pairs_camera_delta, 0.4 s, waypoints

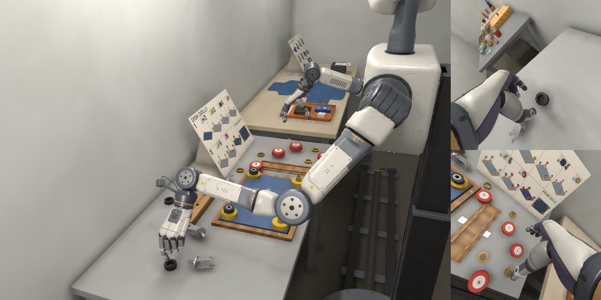R 327 -146 1770, 27 90 34, -89 10 44, 96, tips 15 -12 123, 21 106 124, 4 106 125, -13 107 122, -28 104 102. L -157 302 1165, 4 90 44, 47 -41 78, 31, tips 15 -15 124, 15 -78 126, 7 -44 74, -10 -40 66, -22 -39 59. Base. Camera 847, -4 -90 -44

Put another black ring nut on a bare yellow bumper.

R: position x=+0 y=+0 z=+0 | L: position x=-12 y=+44 z=+28 rotation rx=-0.5 ry=-6.3 rz=-3.1 grip=-1 thumb thumb_x=+0 thumb_y=+0 thumb_z=+0 index index_x=+0 index_y=-1 index_z=+0 middle middle_x=+0 middle_y=+0 middle_z=+0 ring ring_x=+0 ring_y=+0 ring_z=+0 little little_x=+0 little_y=+0 little_z=+0 | base forward=+0 left=+0 turn_left=+0.0
